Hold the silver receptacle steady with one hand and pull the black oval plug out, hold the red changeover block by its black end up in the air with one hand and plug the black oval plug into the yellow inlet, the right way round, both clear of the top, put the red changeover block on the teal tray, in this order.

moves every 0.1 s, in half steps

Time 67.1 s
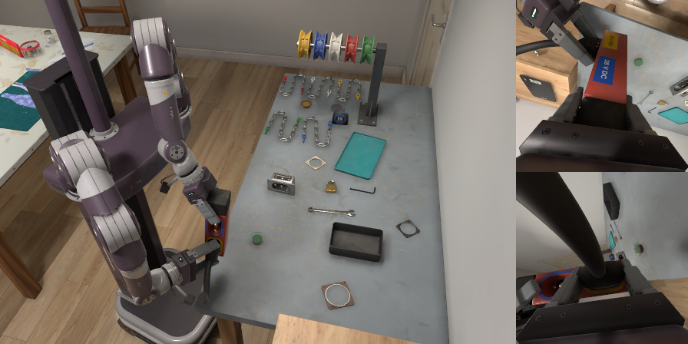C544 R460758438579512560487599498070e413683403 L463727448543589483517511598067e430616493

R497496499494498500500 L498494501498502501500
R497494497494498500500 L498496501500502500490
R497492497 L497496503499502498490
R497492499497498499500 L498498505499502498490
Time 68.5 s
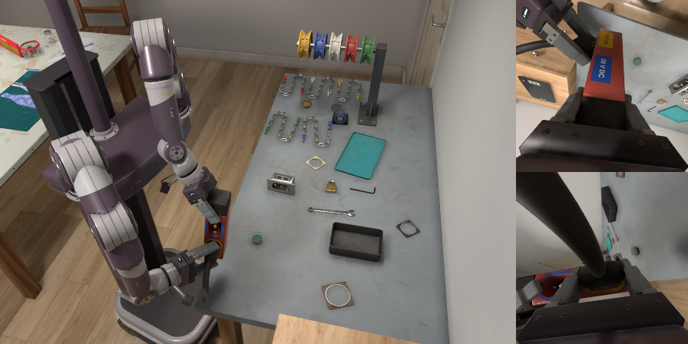C544 R459758437579516559486599493070e412681402 L463728449543589484518509598064e430616493

hold
hold
hold
R499496503497500499525
R499496503500500500500
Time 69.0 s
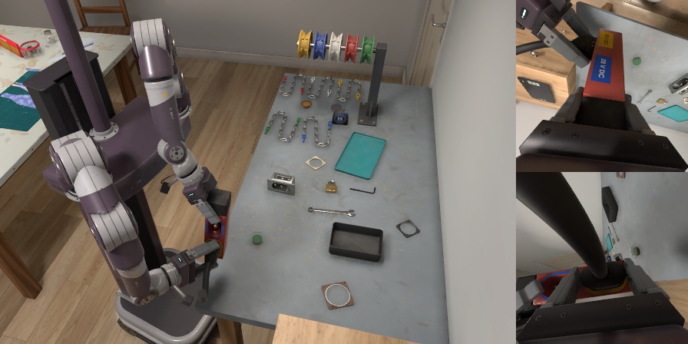C544 R459758437579515559486599493092e412681402 L463728450543589486518506598064e430617493

R497498503
hold
hold
hold
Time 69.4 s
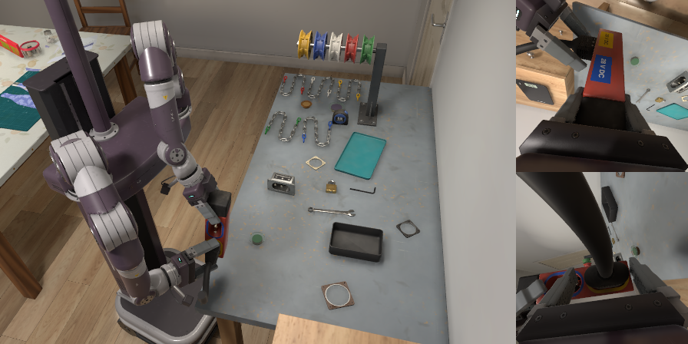C544 R459758437579515559486599494094e412681402 L463729449544589487519505598064e430617492

hold
R486494493500498500500
R469490478
R447486461
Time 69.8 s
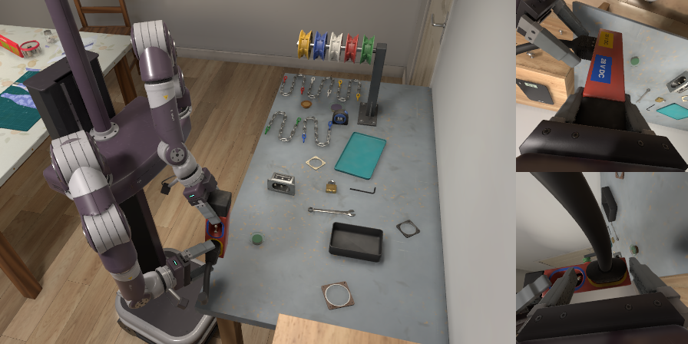C544 R456757434579516560485599494094e409680400 L463729449544589487518506598064e430617492

R432482450
R423478445
R423474445
R426470446 L510490509496504502500
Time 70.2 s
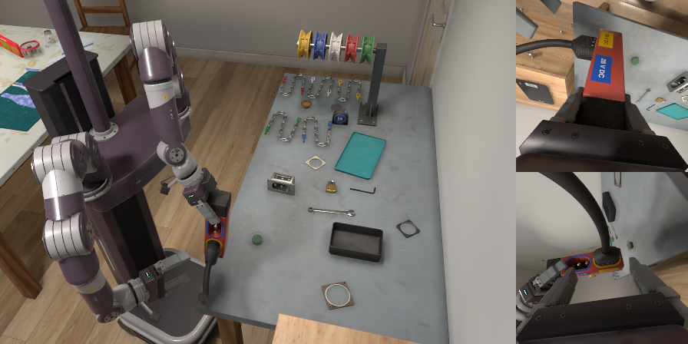C544 R439752421579516559485599494094e393676392 L463729449544589487519506598064e430617492

R426464446 L531490518497508503500
R436466455 L560490530498516505500
R452472468 L586492541500524506500
R471482482 L600490554501528508500
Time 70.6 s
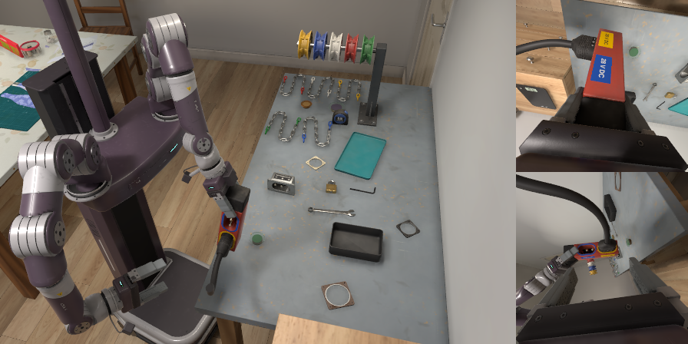C544 R426747411579516559485599493094e380670389 L478729456536592482533505594064e440616496

R487490495 L604488563501530508500
L582488557500524506500
L551488540501514502500
L529486523498510501500
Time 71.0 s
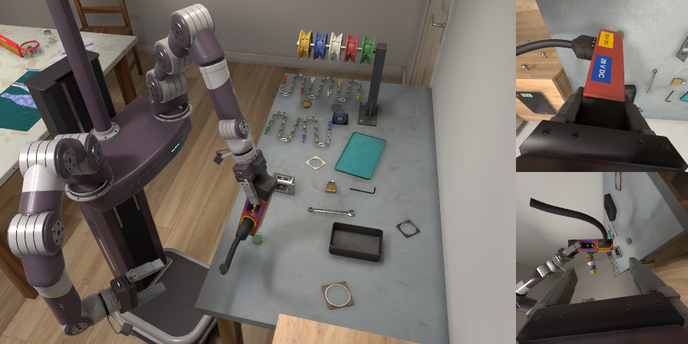C544 R426746411579516560485599493094e378670388 L494729466529594480548504588064e453614503

R496498500 L521488520499508503500
L521492524500508504500e523506514
L524494527500508504500e517512521
L524494531498510505500
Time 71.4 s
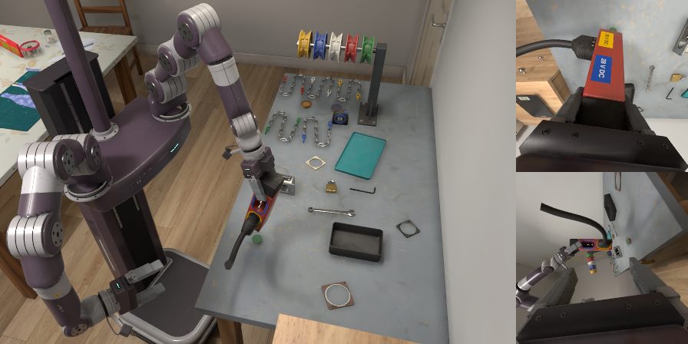C544 R426746410579516560485599493094e378670388 L499729470526595481552503585064e458615506

L536484541498516505500
L546492559500520506500
L557492570503524507500
L566488581503528507500
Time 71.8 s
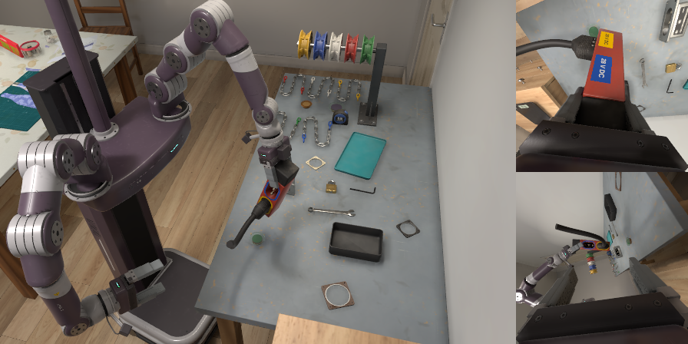C544 R426746411579516560485599493094e378670388 L511729483518596480565503576064e465616514

L567490596503530507500
L564492610505530507500
L558492615507530506500
L547492619507530506500
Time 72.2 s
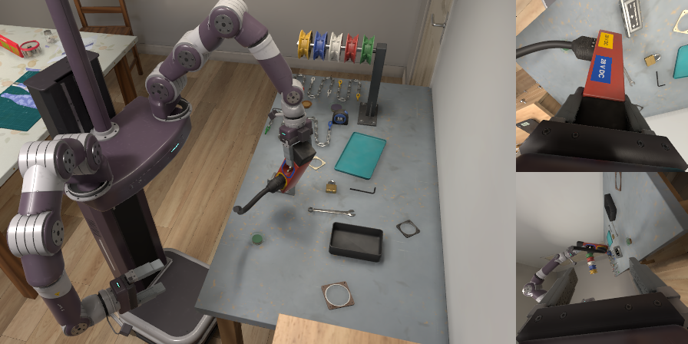C544 R426746411579516560485599493094e378670388 L523729503510598482579503561064e474619526

L540492624507528506500
L533492627507528506500
L528492627509530505500
L519492631510530504500
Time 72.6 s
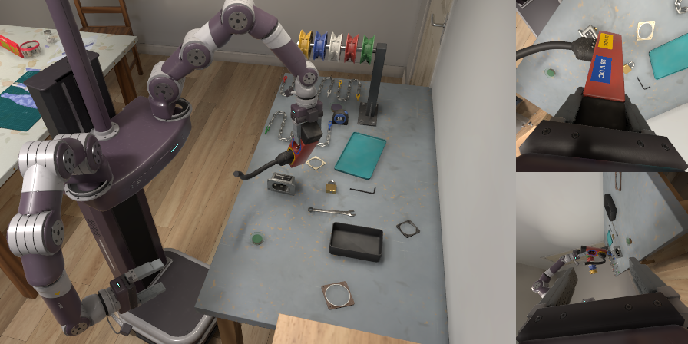C544 R426746411579516560485599493094e378670388 L533730534504599488592501540064e480623540

L509492633510528504500
L501490634510528504500
L494490632511528506500
L486490631511530506500
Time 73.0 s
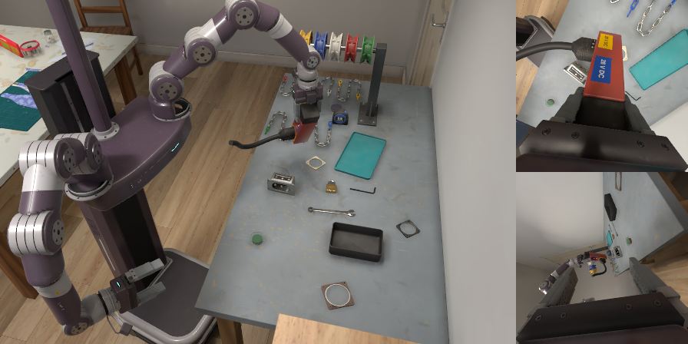C544 R426746411579516560485599493094e378670388 L534730559502600494597500522064e481626553

L478492632512530504500
L470492629512528504500
L463488627513526505500
L457488621514526503500
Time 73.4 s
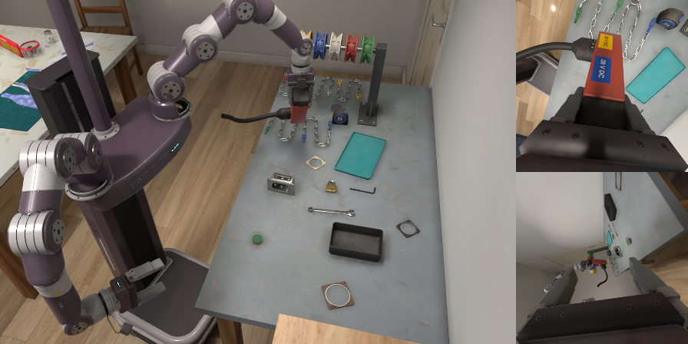C544 R426746411579516560485599493094e378670388 L529731590502600502600498499064e479629566

L456488613513526501500
L462488587510520504500
L474486558509512505500
L485486528508508503500
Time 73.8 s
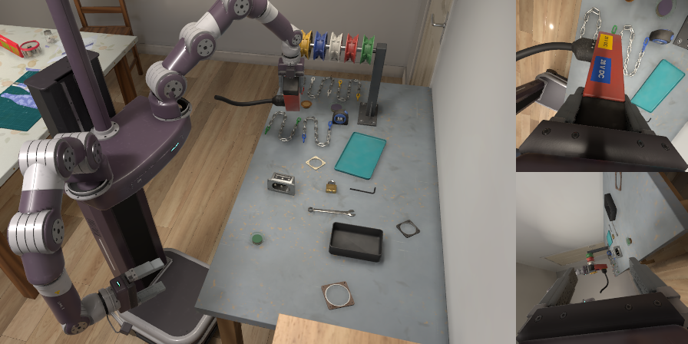C544 R426746411579516560485599493094e378670388 L523731607503600506599498486064e475629575

L492486507
hold
L496488500506498504500
L496488500508500503500
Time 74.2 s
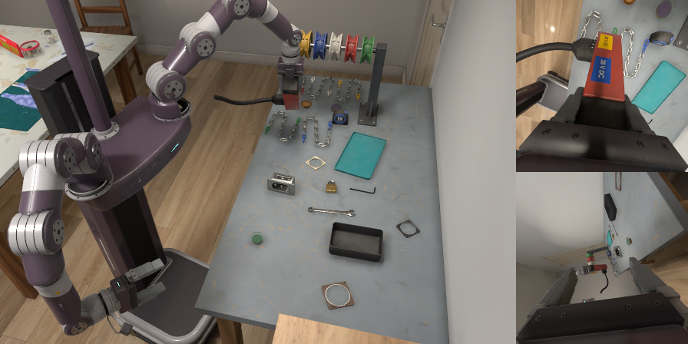C544 R426746411579516560485599493094e378670388 L523731607501600507599500485064e475629575

hold
hold
L496488500506500504500
hold
